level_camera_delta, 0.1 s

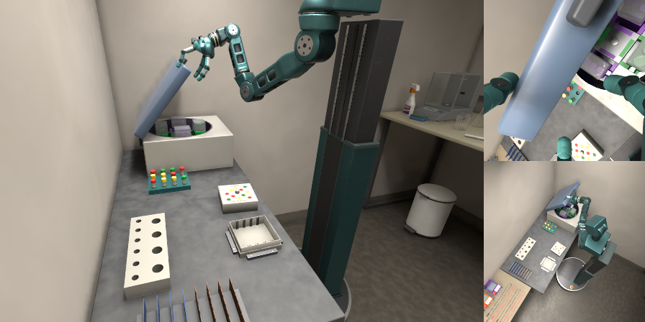R -216 141 1215, -50 85 -16, 81 52 26, 101, tips 0 -63 152, 49 28 153, -49 28 153. Base. Camera 610, 1 42 91, 100 -3 0

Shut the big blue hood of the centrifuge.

R540530513500500497504t500501500i503502500m496502500 B500500500
